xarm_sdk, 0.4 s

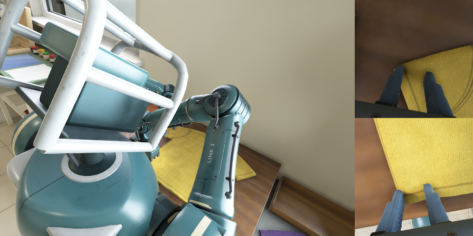R 288 123 14, 0 0 -100, 1 -100 0, 30. L 567 207 21, 27 1 -96, 2 -100 0, 31. Base. Camera -99 -248 614, 70 45 -56, 60 -79 12
right.set_servo_cartesian([288.3, 123.5, 14.3, -179.9, 0.2, 0.6])
right.set_gripper_position(231)
left.set_servo_cartesian([566.9, 207.2, 21.1, -179.9, -15.4, 1.0])
left.set_gripper_position(236)
base.move(0.0, 0.0, 0.0)

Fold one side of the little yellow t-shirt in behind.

right.set_servo_cartesian([288.3, 123.5, 11.3, -179.9, 0.2, 0.7])
left.set_servo_cartesian([568.9, 207.0, 14.3, -179.9, -15.4, 1.0])
